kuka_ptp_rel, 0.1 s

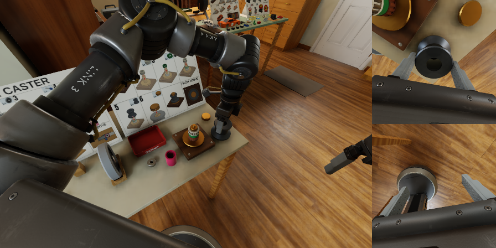R joints 127 52 -107 134 -84 25 170, 392 -325 939, 0 0 -100, 0 -100 0, 110. L joints 111 -5 -119 79 -63 26 70, 555 7 841, 0 0 -100, 97 -24 0, 72. Torso joints 593. Base. Head 18 48. Camera 126 24 1288, 64 21 -74, 31 -95 0

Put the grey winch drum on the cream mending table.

R: PTP_REL {A1 -0.01, A2 0.04, A3 -0.02, A4 -0.03, A5 -0.01, A6 -0.01, A7 -0.08}
L: PTP_REL {A1 -0.08, A2 -0.13, A3 -0.01, A4 -0.13, A5 -0.01, A6 -0.01, A7 0.01}
L: GRIP(61.5)
